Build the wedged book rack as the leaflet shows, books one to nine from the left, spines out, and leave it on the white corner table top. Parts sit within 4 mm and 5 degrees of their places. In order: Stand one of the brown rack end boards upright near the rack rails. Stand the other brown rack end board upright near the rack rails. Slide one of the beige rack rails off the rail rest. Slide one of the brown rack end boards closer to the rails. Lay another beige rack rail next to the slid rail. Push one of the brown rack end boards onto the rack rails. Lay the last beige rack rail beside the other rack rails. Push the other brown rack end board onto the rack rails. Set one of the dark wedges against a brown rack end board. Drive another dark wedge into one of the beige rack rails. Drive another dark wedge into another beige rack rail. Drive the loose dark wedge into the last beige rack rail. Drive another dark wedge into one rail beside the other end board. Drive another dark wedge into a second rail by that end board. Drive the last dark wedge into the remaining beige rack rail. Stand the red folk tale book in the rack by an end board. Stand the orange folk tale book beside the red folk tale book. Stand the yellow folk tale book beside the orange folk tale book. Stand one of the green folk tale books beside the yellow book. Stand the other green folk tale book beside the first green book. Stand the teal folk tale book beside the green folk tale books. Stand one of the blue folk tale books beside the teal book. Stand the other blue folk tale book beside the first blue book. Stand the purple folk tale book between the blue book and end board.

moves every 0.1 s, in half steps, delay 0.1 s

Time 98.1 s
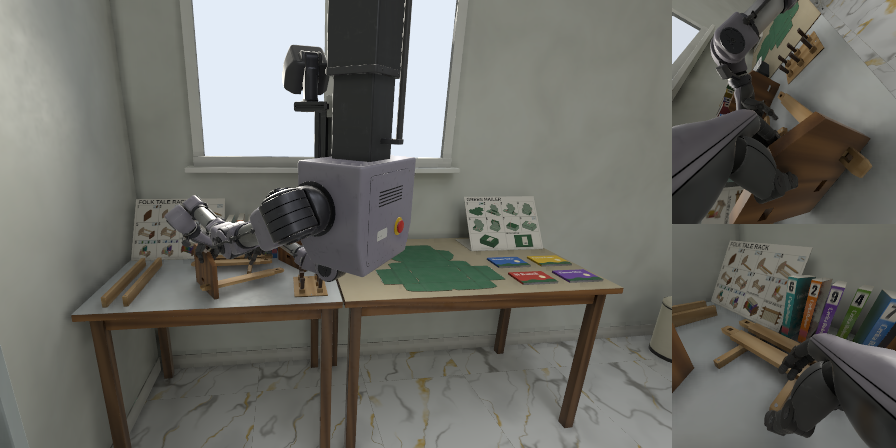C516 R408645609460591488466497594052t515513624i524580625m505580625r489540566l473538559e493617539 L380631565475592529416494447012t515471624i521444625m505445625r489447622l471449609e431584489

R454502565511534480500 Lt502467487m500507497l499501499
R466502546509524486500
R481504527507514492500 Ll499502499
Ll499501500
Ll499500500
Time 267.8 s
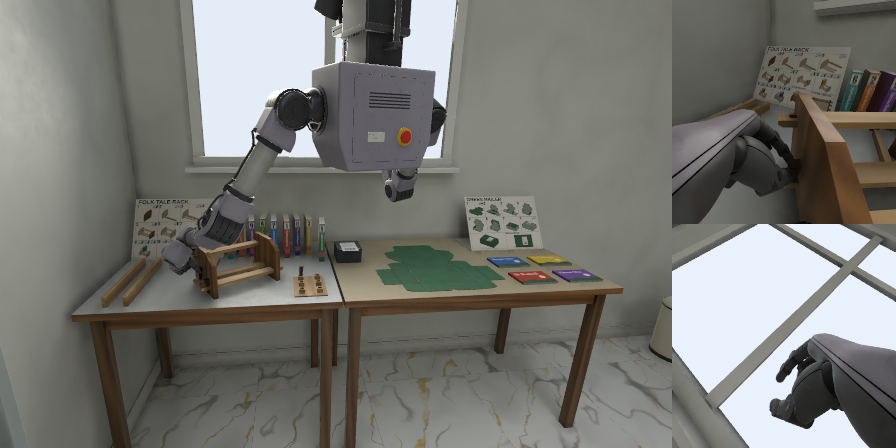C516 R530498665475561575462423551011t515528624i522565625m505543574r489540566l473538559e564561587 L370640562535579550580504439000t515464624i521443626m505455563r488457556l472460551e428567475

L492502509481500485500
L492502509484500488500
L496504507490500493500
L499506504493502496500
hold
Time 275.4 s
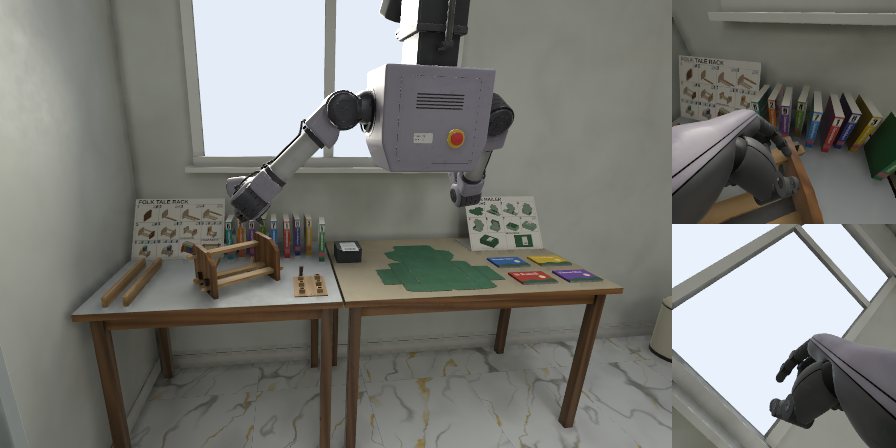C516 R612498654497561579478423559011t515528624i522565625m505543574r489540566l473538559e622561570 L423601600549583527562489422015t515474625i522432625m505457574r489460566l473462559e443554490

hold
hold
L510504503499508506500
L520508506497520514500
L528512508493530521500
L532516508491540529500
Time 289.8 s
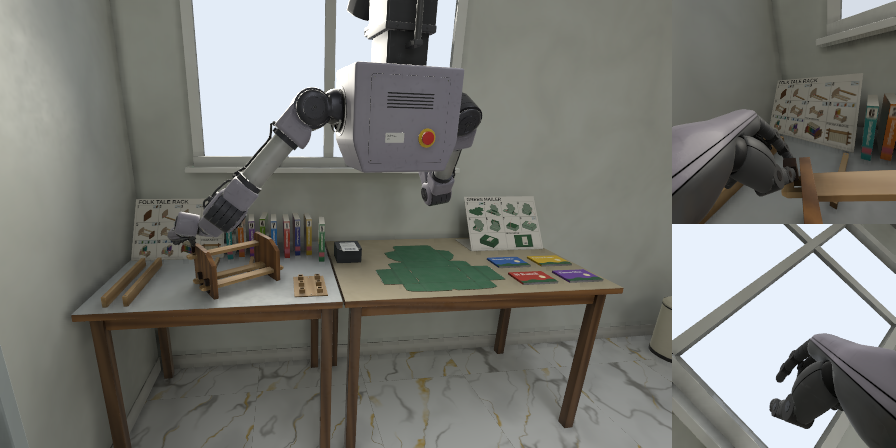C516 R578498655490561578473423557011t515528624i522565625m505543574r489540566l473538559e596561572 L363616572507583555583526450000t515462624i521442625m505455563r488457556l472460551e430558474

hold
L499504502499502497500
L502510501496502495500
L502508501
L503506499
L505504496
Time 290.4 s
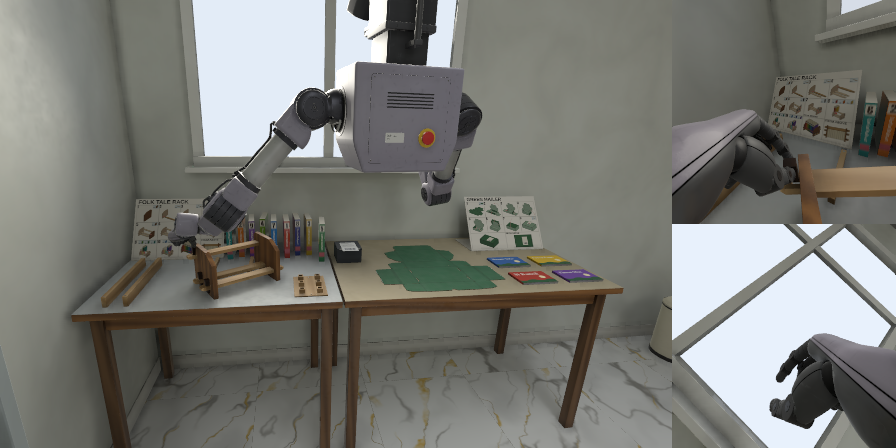C516 R578498655490561578473423557011t515528624i522565625m505543574r489540566l473538559e596561572 L364618572510584554583523449000t515462624i521442625m505455563r488457556l472460551e430558475

L503502495
L502500497495500497500
L500498500491500492500
L497496505486500489500
L493496507483502486500
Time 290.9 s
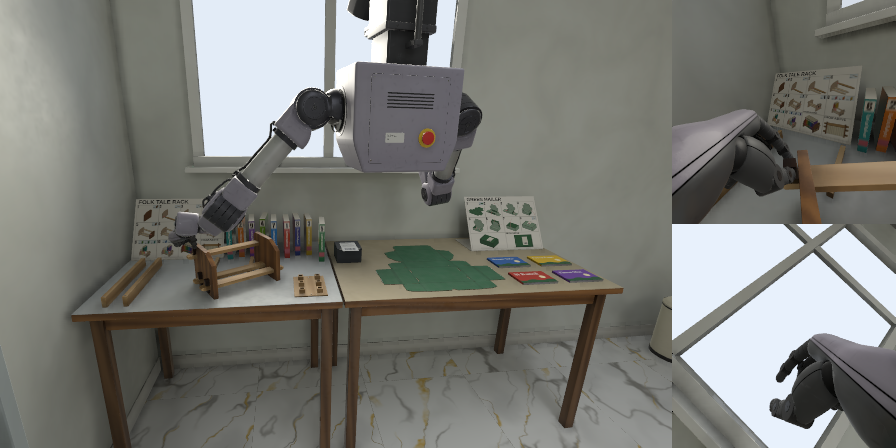C516 R578498655490561578473423557011t515528624i522565625m505543574r489540566l473538559e596561572 L364618572513585550584518448000t515462624i521442625m505455563r488457556l472460551e428557475

L491496511480502483500
L491498511479500484500
L491500511483500486500
L495502508486500489500
L496504507491500492500
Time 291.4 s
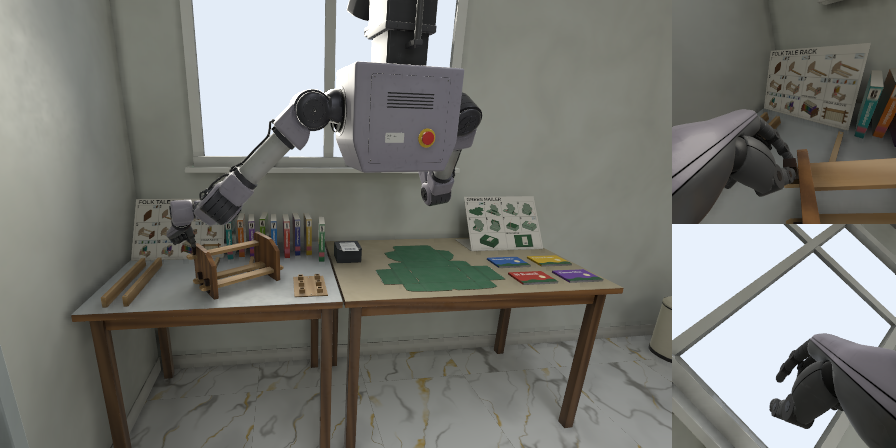C516 R578498655491561578473423557011t515528624i522565625m505543574r489540566l473538559e596561572 L363618574525590536584498446000t515463624i521442625m505455563r488457556l472460551e424555485

L497506505493500496500
hold
hold
L500500500
hold
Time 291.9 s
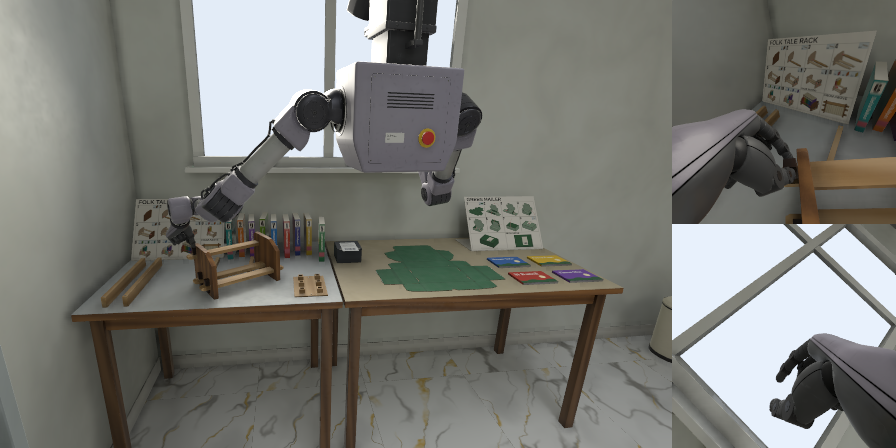C516 R578498655490561578473423557011t515528624i522565625m505543574r489540566l473538559e596561572 L362619575528591532584493447000t515463624i521442625m505455563r488457556l472460551e424555488

hold
hold
L498506503496502500500
L496514507492502497500
L498516506497502501500
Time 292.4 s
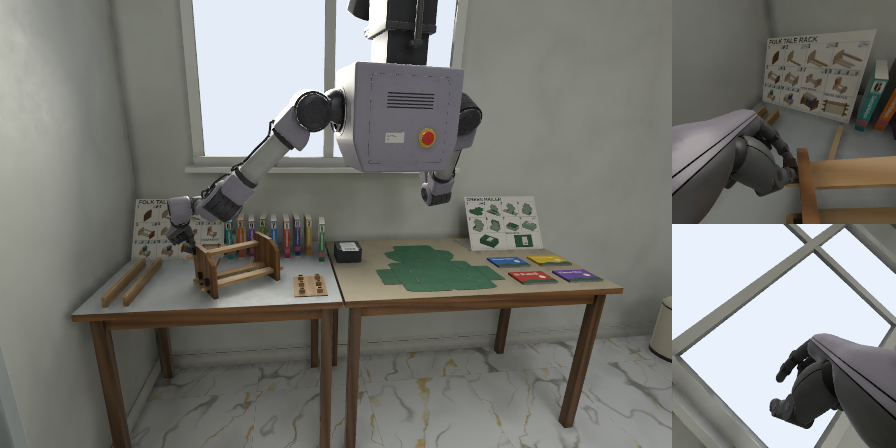C516 R578498655490561578473423557011t515528624i522565625m505543574r489540566l473538559e596561572 L362620575529591530584491446000t515463624i521442625m505455563r488457556l472460551e425555491

L503518499504500505500
L505518496506500506500
L504514498507500504500
L501514498505500503500
L501514498
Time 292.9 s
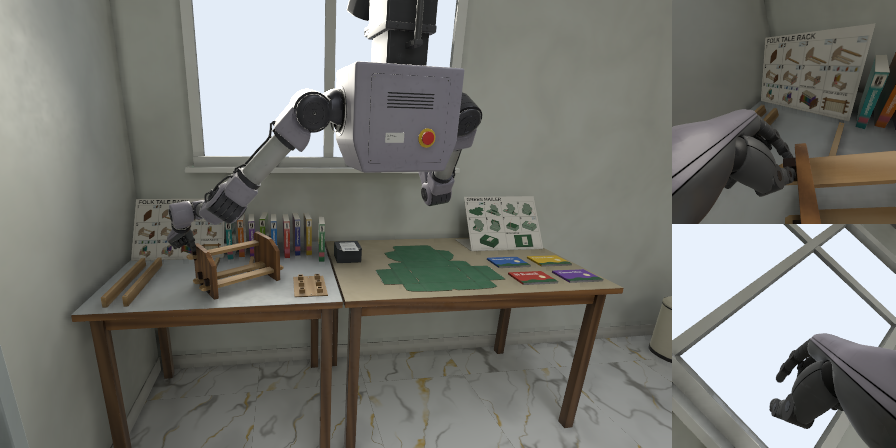C516 R578498655490561578473423557011t515528624i522565625m505543574r489540566l473538559e596561572 L362624575526591533584496445000t515462624i521442625m505455563r488457556l472460551e427557490

hold
hold
L502502501
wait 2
Lt503488496i499512495
Lt501496499i500504499
Lt500501500i500499500
hold
Lt500501500
Lt500501500i500499500
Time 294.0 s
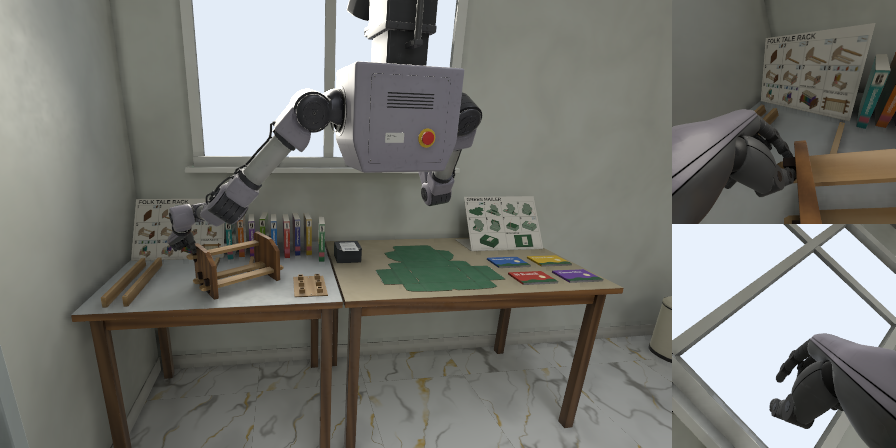C516 R578498655490561578473423557011t515528624i522565625m505543574r489540566l473538559e596561572 L362625575525591533584496445002t515464624i522439625m505455563r488457556l472460551e427558491

Lt500503500i500498500
Lt501508500i501494500m500501503r500501503l500501502
Lt500507500m500502507r500502506l500501504
Lt500506500m500502507r500503507l500501505
L498498499i500500501m500501507r500501506l500501505
L491486492t501504501m500500505r500501504l500501504
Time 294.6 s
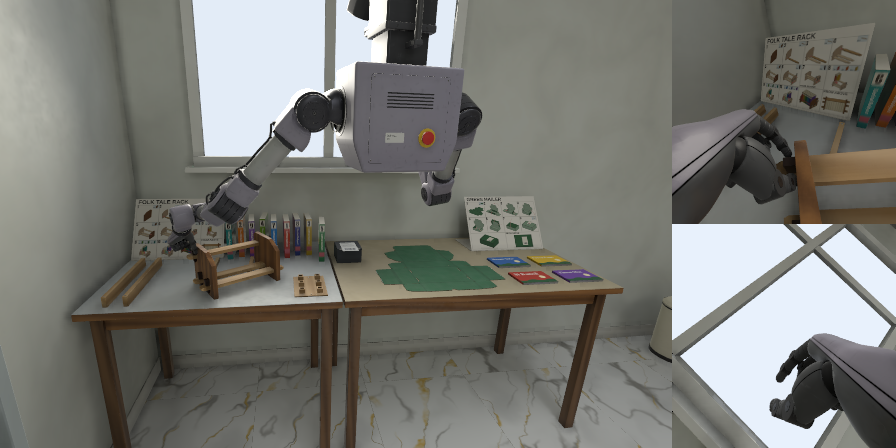C516 R578498655490561578473423557011t515528624i522565625m505543574r489540566l473538559e596561572 L362625575525591533584496445011t515471624i522434625m505457570r489460563l473462556e427558491

L484474485i500501500l500501503
L477470480t500501500
L477476483t500499500m500500501r500500501l500500501
L487486491l500500501
hold
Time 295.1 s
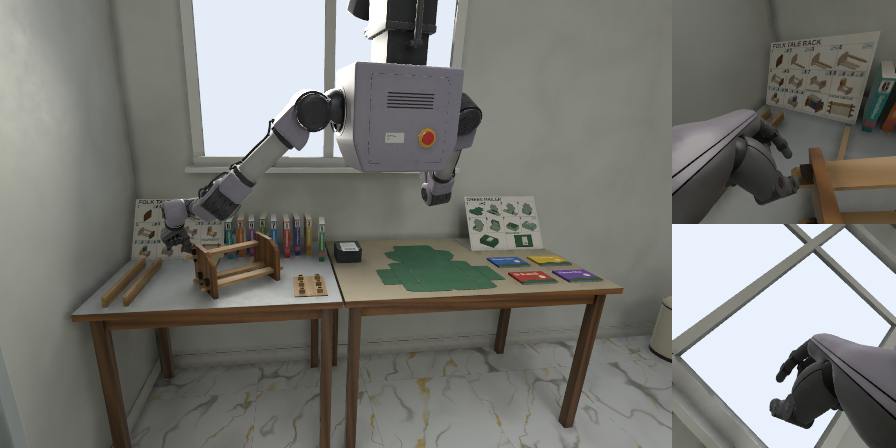C516 R578498655490561578473423557011t515528624i522565625m505543574r489540566l473538559e596561572 L357619572525591533584497445012t515473624i522435625m505457574r489460566l473462559e423554487

L501500498
hold
hold
hold
L497504479
L497508453
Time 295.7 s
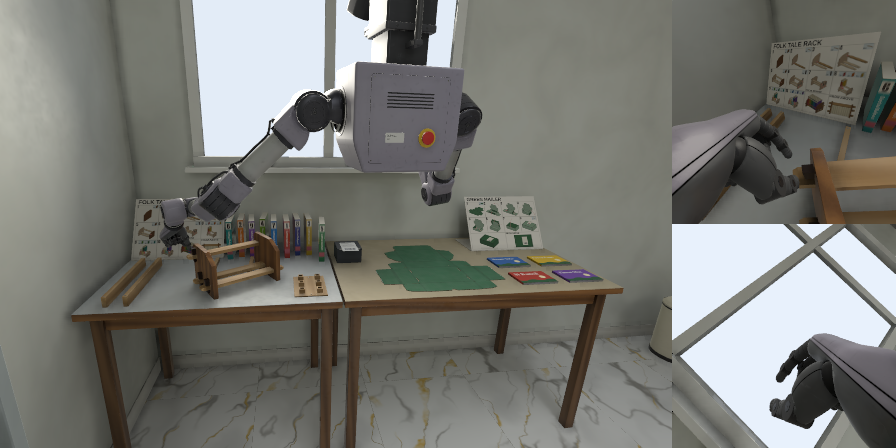C516 R578498655490561578473423557011t515528624i522565625m505543574r489540566l473538559e596561572 L357619571525591533584497445012t515473624i522435625m505457574r489460566l473462559e422553485

L505518429
L512530418
L523540412
L527544413
L528544416
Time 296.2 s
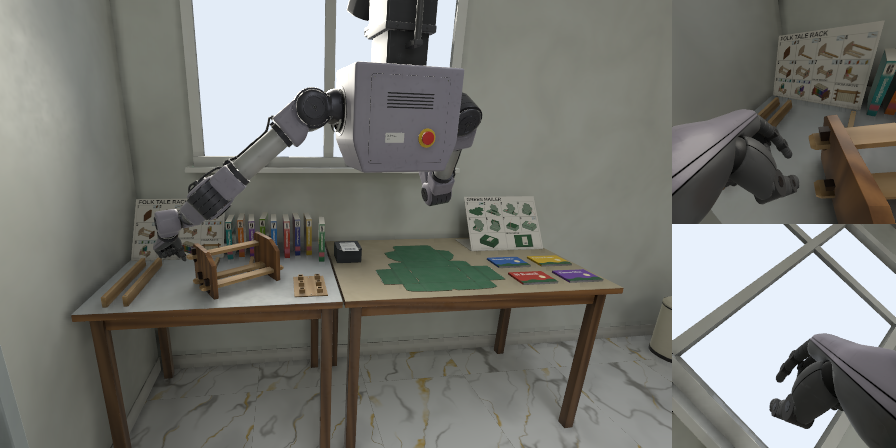C516 R578498655490561578473423557011t515528624i522565625m505543574r489540566l473538559e596561572 L360627550525591533584497445012t515473624i522435625m505457574r489460566l473462559e422548466

L525540421
L520532435
L515522455500500500500
L508512479
hold
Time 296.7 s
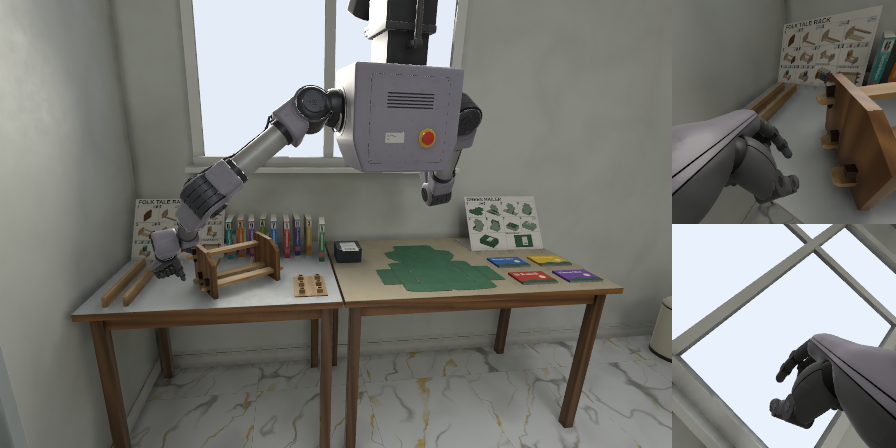C516 R578498655490561578473423557011t515528624i522565625m505543574r489540566l473538559e596561572 L366635533525591533584497446012t515473624i522435625m505457574r489460566l473462559e424545457

hold
hold
Rt500498501i500503501m500500501
Rt500490502i501512503m500501512
Rt500477502i502524502m500510532
Rt500468500i503534499m500538547
